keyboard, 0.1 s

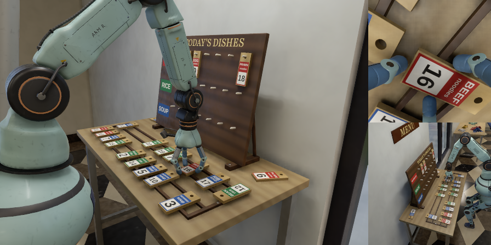R 15 420 828, 0 100 0, 76 0 65, 58, tips 0 -36 147, 33 19 147, -32 18 147. Base. Camera 1201, 0 29 96, 100 -1 0

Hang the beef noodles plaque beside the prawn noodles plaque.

> f2 x11 thumb 0 8 -1 index -8 -4 -2 middle 8 -5 -2
